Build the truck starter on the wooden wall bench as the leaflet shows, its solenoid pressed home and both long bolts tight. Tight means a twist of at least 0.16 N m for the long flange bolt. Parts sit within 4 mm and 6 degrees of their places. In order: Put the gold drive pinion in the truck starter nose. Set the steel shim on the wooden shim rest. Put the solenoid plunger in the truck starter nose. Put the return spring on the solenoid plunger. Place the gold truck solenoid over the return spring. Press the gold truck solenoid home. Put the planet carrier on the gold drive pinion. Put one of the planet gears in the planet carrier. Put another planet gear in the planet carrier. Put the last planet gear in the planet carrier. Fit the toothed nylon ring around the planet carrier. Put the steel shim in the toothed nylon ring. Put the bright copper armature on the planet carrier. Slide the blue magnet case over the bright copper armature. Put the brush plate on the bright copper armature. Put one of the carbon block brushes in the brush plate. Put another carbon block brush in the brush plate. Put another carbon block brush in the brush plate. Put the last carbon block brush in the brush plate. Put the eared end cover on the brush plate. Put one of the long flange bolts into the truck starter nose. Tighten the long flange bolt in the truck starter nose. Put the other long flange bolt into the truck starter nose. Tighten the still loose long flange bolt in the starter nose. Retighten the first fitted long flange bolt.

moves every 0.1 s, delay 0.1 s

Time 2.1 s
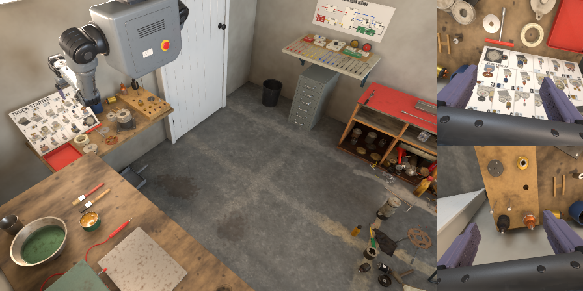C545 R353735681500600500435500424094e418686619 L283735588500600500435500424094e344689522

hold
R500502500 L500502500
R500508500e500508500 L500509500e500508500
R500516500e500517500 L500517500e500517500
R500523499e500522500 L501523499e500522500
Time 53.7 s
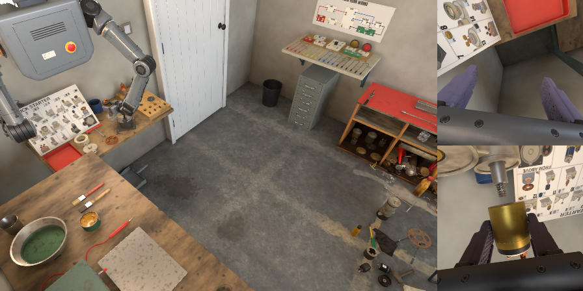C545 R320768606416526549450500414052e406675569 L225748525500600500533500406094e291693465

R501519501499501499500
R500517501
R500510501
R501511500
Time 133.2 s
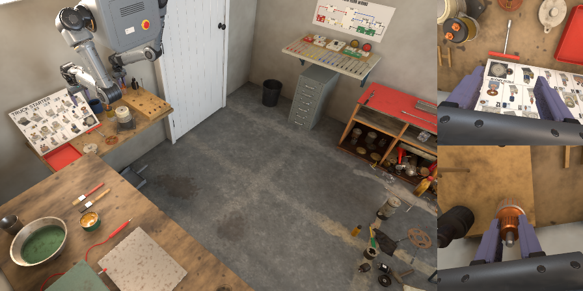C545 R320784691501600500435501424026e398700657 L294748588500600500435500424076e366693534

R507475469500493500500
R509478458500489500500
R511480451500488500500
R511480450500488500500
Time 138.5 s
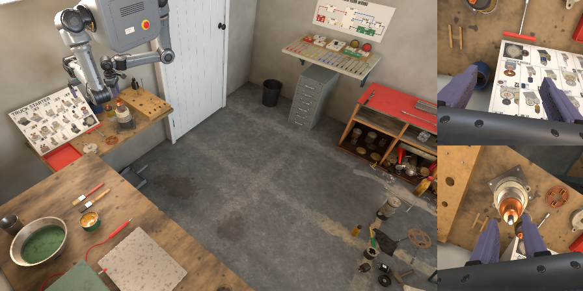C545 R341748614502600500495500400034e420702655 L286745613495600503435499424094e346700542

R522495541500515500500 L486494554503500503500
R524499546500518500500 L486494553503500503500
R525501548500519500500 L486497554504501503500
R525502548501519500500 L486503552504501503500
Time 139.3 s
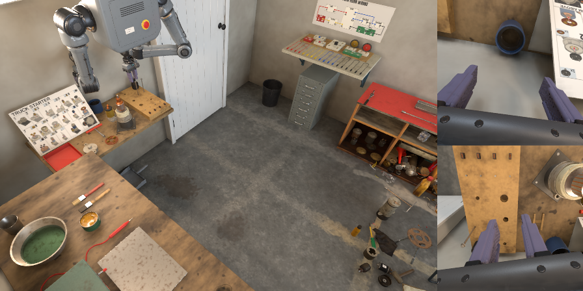C545 R362747655501600499444500417034e451694658 L275757652487599510435499424094e326701567

R524502547501518501500 L500556499
R524502548501518500500 L500555498
R524502549501519500500 L500550499
R523502546501518500500 L501543499
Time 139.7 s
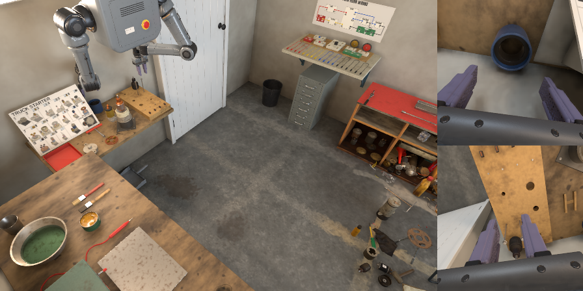C545 R372748674500600499425500434034e456692648 L275778652487599510435499424094e327700570

R520502538500515500500 L501531499
R515501528500511500500 L499518499
R507501515501506500500 L500511499
L501506500
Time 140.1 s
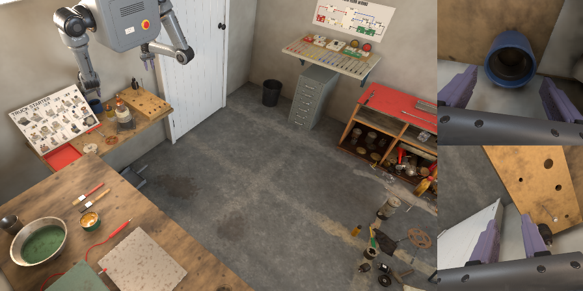C545 R380748689500600500413499451034e451693636 L275790651487599510435500424094e325699574

L500503500
hold
R500500500
hold
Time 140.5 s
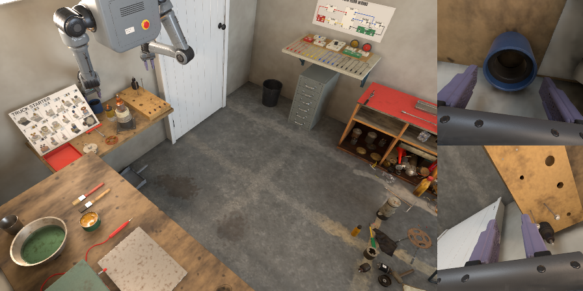C545 R380748689500600500413500451034e451693637 L275791652487599511435500424094e325699575

L500501500
L499508501
L498515503
L498518503501499500500
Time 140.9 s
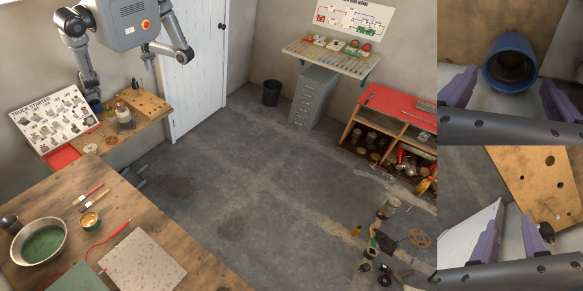C545 R380748689500600500413500451034e451693637 L275795652487599511435500424094e324698578

L497518502
L498515501500500500500
L499510502
L500505501
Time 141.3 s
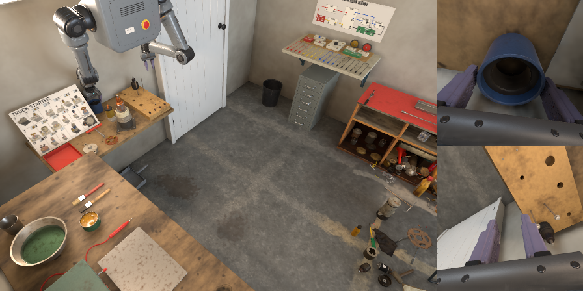C545 R380748689500600500413500451034e451693637 L274801653487599511435500424094e321697582

hold
hold
L500500499500500500460
L500500499500500500460
L500500500500500500460
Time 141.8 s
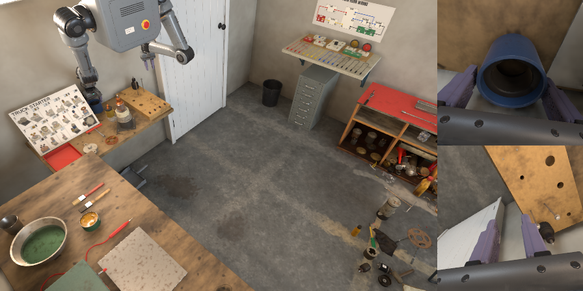C545 R380748689500600500413500451034e451693637 L274802653487599511435500424094e321696583

hold
L500500501500500500460
L500500501500500500490
L500500501500500500490
L500500501500500500490
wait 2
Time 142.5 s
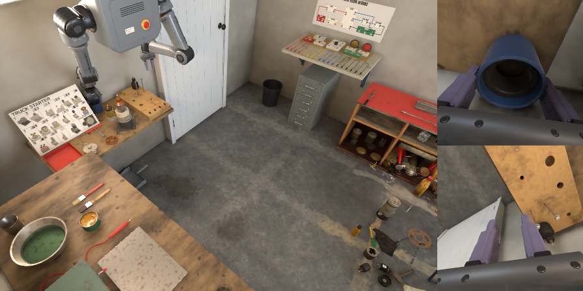C545 R380748689500600500413500451034e451693637 L274802653487599511435500424088e321696583

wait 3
L500495501
L501489500500501501500
L506484497500504501490
L511474494500507500490
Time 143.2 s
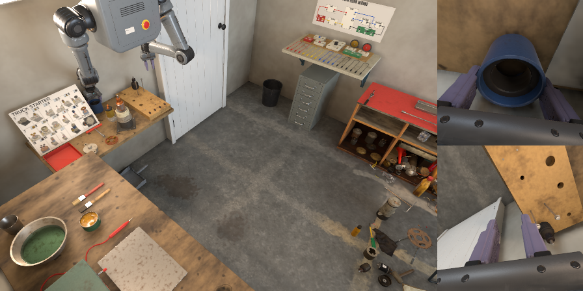C545 R380748689500600500413500451034e451693637 L275799652487599511434500425086e322697581

L520462488500511500490
L527456484500515500500
L530455483501516500500
L529455484501517500500
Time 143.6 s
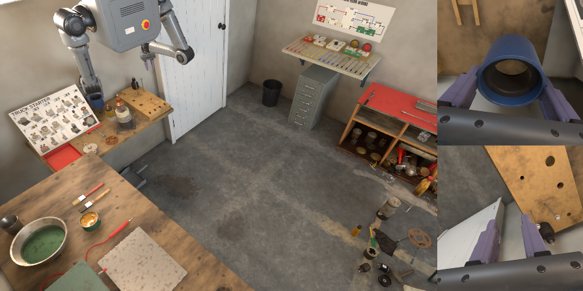C545 R380748689500600500413500451034e451693637 L285783646489599513421500438086e330701565

L529455483500517500500
L529455483500516500500
L529455483500516500500
L529456483500517500500
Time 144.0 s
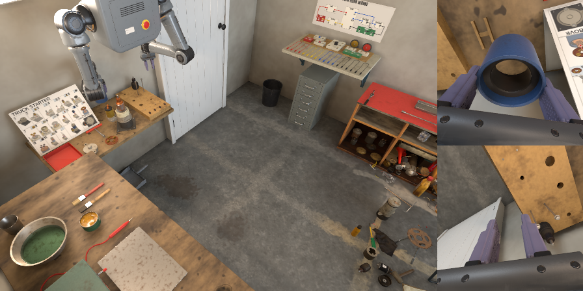C545 R380748689500600500413500451034e451693637 L300762638494599516407500463086e341701547

L529456483500517500500
L530455482500517500500
L532457481500517500500
L534460480500517500500e531490485
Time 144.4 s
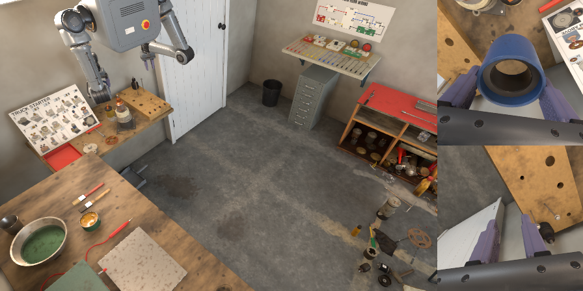C545 R380748689500600500413500451034e451693637 L314744630498599517401500488086e353698539

L538469477500518500500e529488480
L542478475500518500500e522485471
L541489475500516500500
L536497478500514500500
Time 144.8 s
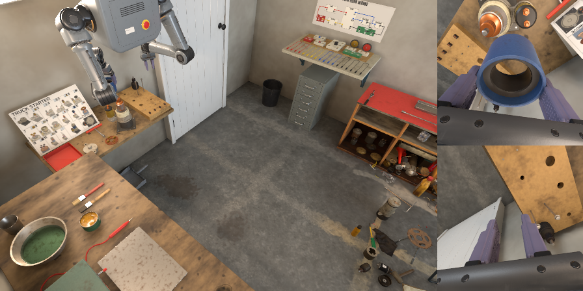C545 R380748689500600500413500451034e451693636 L332734619502599517401500514086e361692527

L526501484500510499500
L517500490500506499500
L511499495500504500500
L505498497
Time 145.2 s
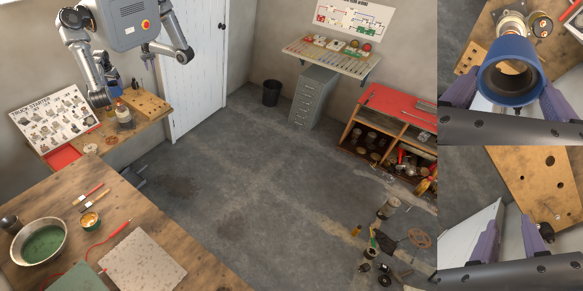C545 R380748689500600500413500451034e451693637 L340735614504599516403500525086e358689519

L502498499500501500500
hold
hold
hold
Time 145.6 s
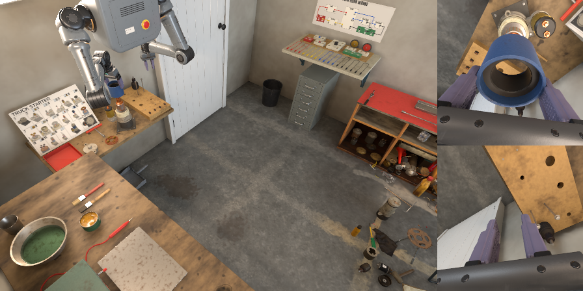C545 R380748689500600500413500451034e451693637 L341736614505599516403500526086e358689518

L498509499
L497522498
L498529498
L500530499
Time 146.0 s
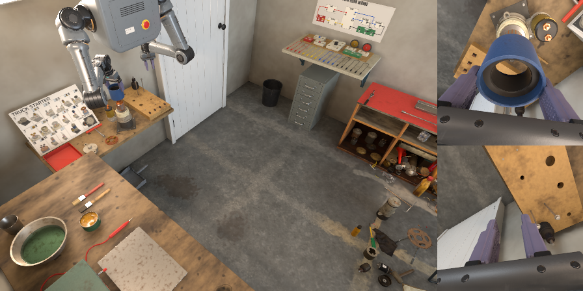C545 R380748689500600500413500451034e451693636 L340745613505599517403500526086e351689516

L499526500
L499520500
L500513500
L500509499
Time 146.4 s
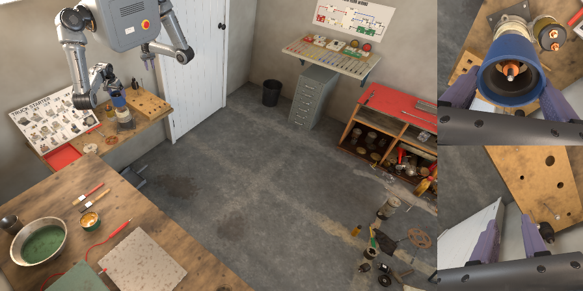C545 R380748689500600500413500451034e451693637 L340755613505599516403500526086e340690516

L500513499
L500519500
L499519500
L500515500
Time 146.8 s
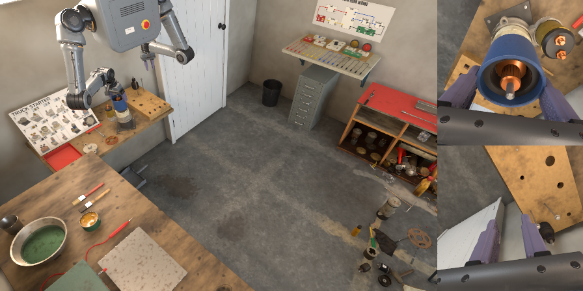C545 R380748689500600500413500451034e451693637 L340763613505599516403500526086e334691516

L500510499
L500505499
hold
L500498500
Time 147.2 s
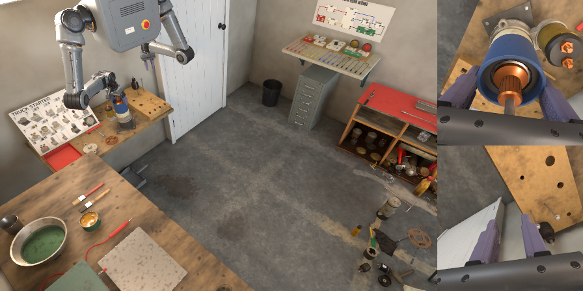C545 R380748689500600500413500451034e451693637 L340768613505599516403500526086e331691517

hold
hold
L500500500500500500510
hold
hold
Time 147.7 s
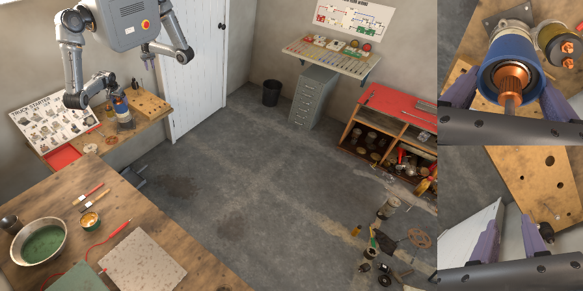C545 R380748689500600500413500451034e451693636 L340768613505599516403500526086e330691517

hold
hold
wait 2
L499488498
L498475495
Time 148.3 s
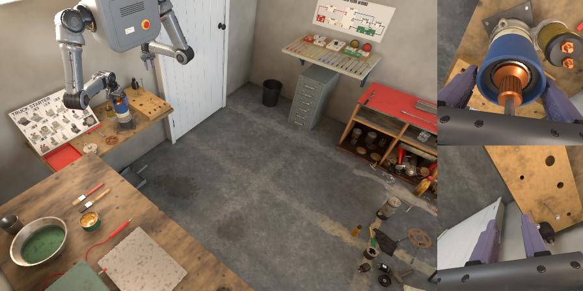C545 R380748689500600500413500451034e451693636 L340767613505599516403500526094e332691517

L498473491499498500500
L496478487498495500500
L491491476497490500500
L487504464496485500500
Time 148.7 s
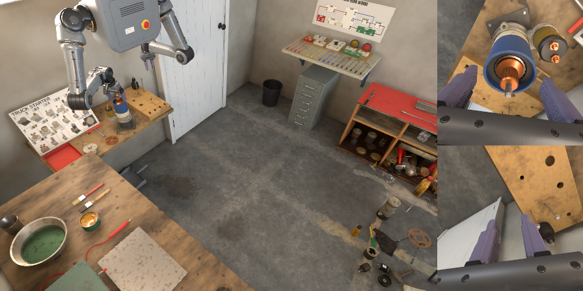C545 R380748689500600500413500451034e451693636 L339757608504599515402501520094e339687510

L485510459495482500500
L485511459495482500500
L486512459495482500500
L486513459495482501500
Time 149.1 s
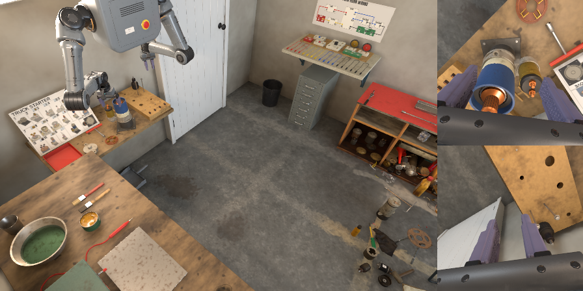C545 R380748689500600500413500451034e451693636 L332761590501600508400502494094e342678499

L486519460495483501500
L486526462495484500500
L490538472496487500500
L494547483498492500500
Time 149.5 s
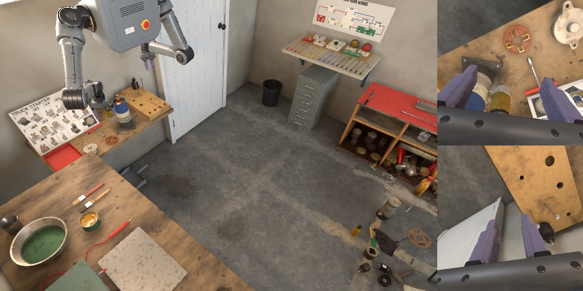C545 R380748689500600500413500451034e451693636 L327769575500600502404500471094e345674495

L496551492
L500552498
L500548501
L500539501
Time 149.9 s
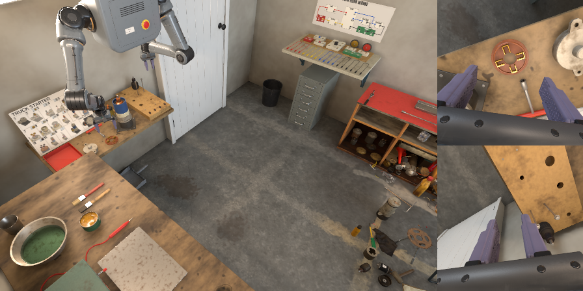C545 R380748689500600500413500451034e451693637 L326794570500600500407500464094e342682504

L500528500
L500518499
L500510500
L500505500
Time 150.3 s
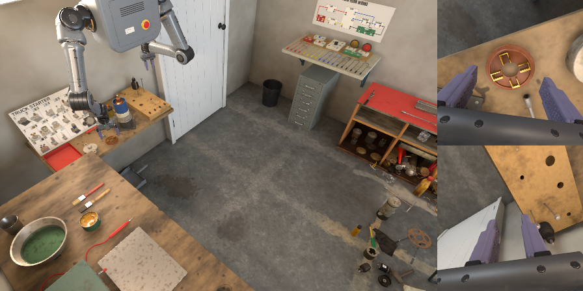C545 R380748689500600500413500451034e451693637 L325805570500600500407500464094e342686508

L500502500
hold
hold
L500508499
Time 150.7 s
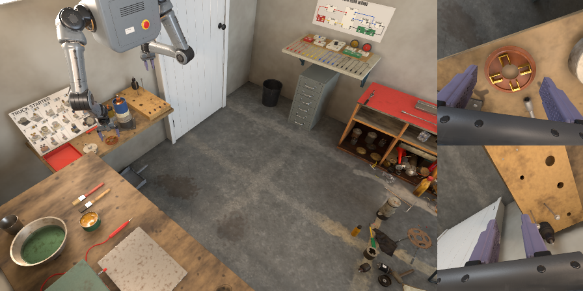C545 R380748689500600500413500451034e451693636 L325807570500600500407500464094e342686509

L501517498500499500500
L501516499
L500511501
L500506500
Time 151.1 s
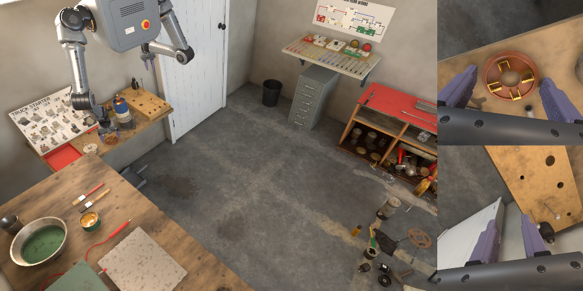C545 R380748689500600500413500451034e451693637 L326812570500600500407500464094e341688512

L500502500
hold
L499500500500500500460
L500499500500500500460
L500499500500500500460
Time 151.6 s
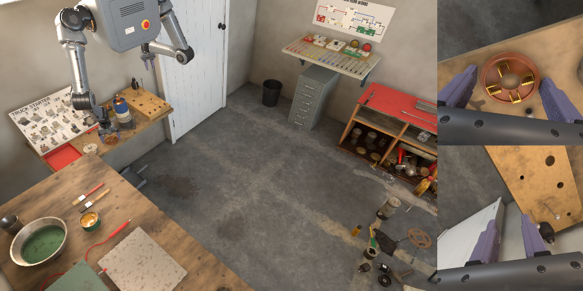C545 R380748689500600500413500451034e451693636 L325813570500600500407500464094e341689513

hold
L500500500500500500460
L500500500500500500490
L500500500500500500490
L500500500500500500490
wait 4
L500496500
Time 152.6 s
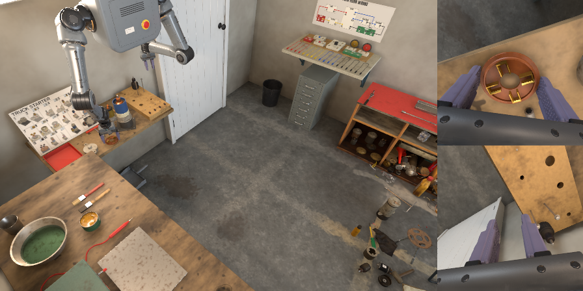C545 R380748689500600500413500451034e451693636 L326813570500600500407500464084e341689513

L500490501
L501482503499497500500
L502475506499493500500
L504465510500489500500
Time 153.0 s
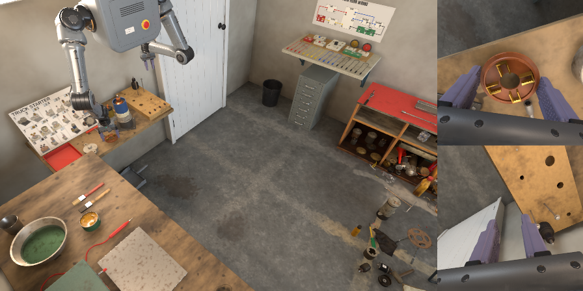C545 R380748689500600500413500451034e451693636 L326807571500600499408499461084e342687511

L505455513500486500500
L505451515500485500500
L505450516500485500500
L505450516500484500500
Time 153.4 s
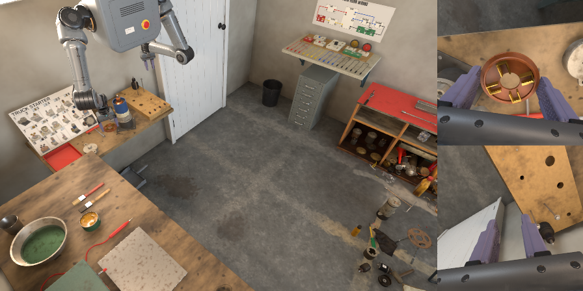C545 R380748689500600500413500451034e451693636 L328788577500600500418500442084e349683506

L506450516500484500500
L506449516500484500500
L505450517500484500500
L506452520500484500500
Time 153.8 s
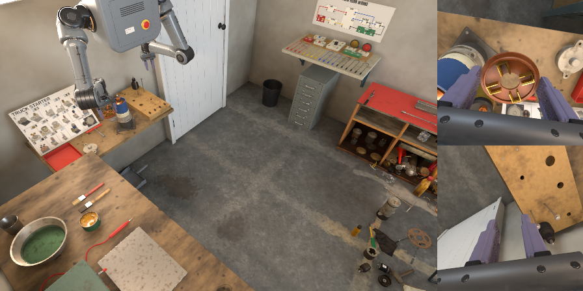C545 R380748689500600500413500451034e451693636 L330765583500600500435500424084e354679502

L508455524500483500500
L510466531500482500500e450517517
L513478537500482500500
L515490540500485500500
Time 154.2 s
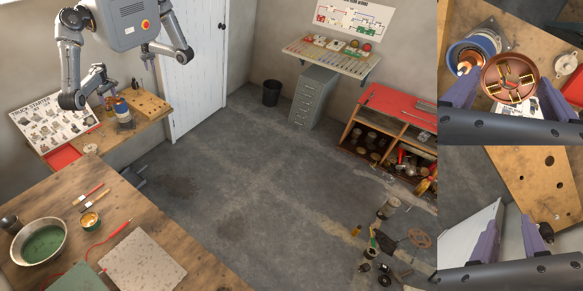C545 R380748689500600500413500451034e451693637 L335747597499600500460499408084e330685508

L513499537500488499500
L510503527500491499500
L507503517500494500500
L503501510
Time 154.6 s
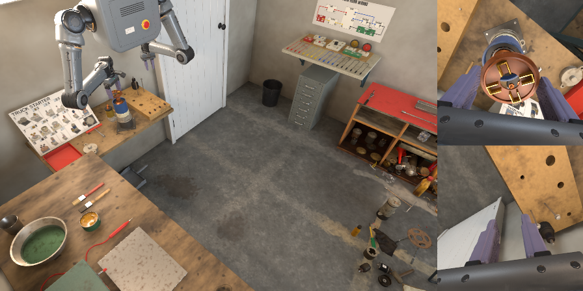C545 R380748689500600500413500451034e451693637 L339747610500600499474499403084e327693521

L502501506500499500500
hold
hold
hold
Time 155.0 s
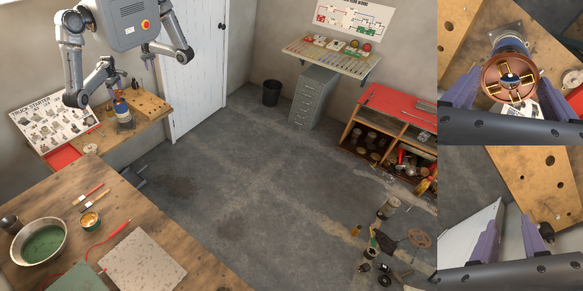C545 R380748689500600500413500451034e451693637 L340748611500600499475499403084e327693522

L500509500501500500500
L500518500
L500518500
L500513500
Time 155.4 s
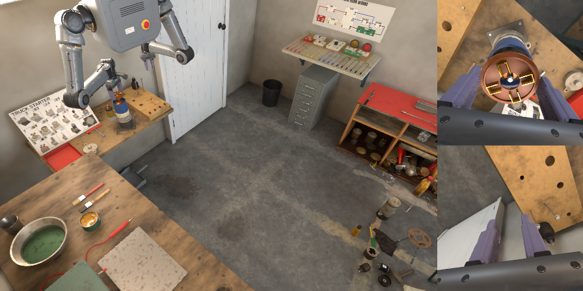C545 R380748689500600500413500451034e451693636 L340753611500600500475500403084e329693522

L500510500
L500510499
L500511500
L500512500
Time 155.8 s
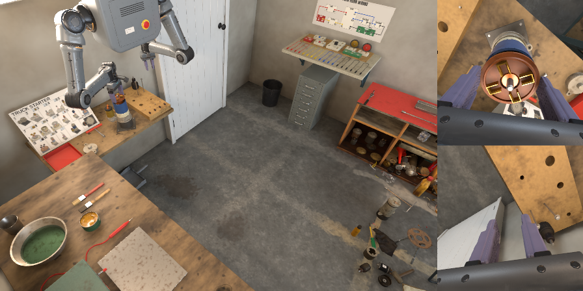C545 R380748689500600500413500451034e451693636 L340758611500600500475500403084e331694522

L500510500
L500507500
L500504500
hold
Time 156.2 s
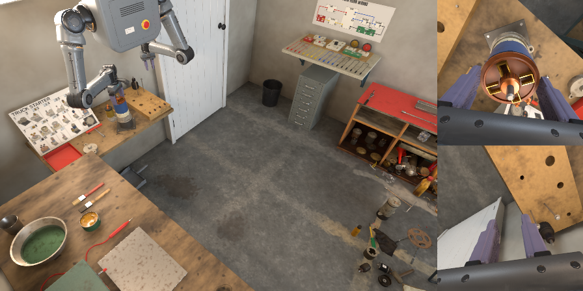C545 R380748689500600500413500451034e451693637 L340762611500600500475500403084e332694522

L500500500
hold
L500500500500500500510
hold
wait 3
